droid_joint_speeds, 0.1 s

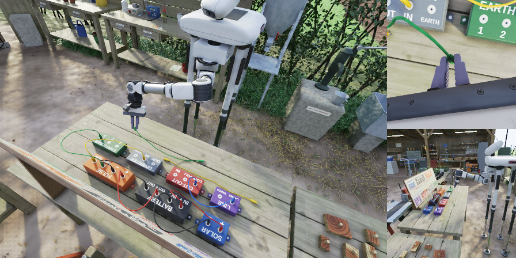R joints -23 108 98 116 -83 -82 -117, 678 -228 134, 35 10 -93, 38 -93 4, 12. Torso joints 661. Base. Camera 1208 311 854, -67 -24 -71, -42 90 9

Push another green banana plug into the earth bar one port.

[0.53, -0.05, 0.43, -0.47, 0.74, 0.18, 0.51, 1.00, 0.009, 0.000, 0.000, 0.00]
